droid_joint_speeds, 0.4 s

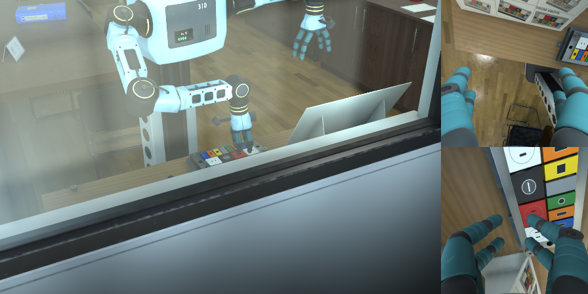R joints 54 19 -86 101 -125 84 107, 368 13 95, 3 7 -100, -90 43 1, 30, tips 19 -23 131, 19 23 131, -19 23 131, -19 -23 131. L joints 118 98 -103 133 -82 103 -54, 322 360 337, 0 0 -100, 0 -100 0, 112, tips 19 66 131, 19 -66 131, -19 -66 131, -19 66 131. Torso joints 787. Base. Camera 1537 -896 966, -71 49 -51, 59 81 -3

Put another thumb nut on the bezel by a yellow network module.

[0.05, 1.06, -0.10, 0.63, 0.25, -0.29, -1.47, 0.73, 0.000, 0.000, 0.000, 0.000, 0.000, 0.000, 0.000, 0.000, 0.000, 0.000, 0.000, 0.000, 0.00, 0.00, 0.00, 0.00, 0.00, 0.00, -0.01, 0.00, 0.000, 0.000, 0.000, 0.000, 0.000, 0.000, 0.000, 0.000, 0.000, 0.000, 0.000, 0.000, 0.000, 0.000, 0.000, 0.000]
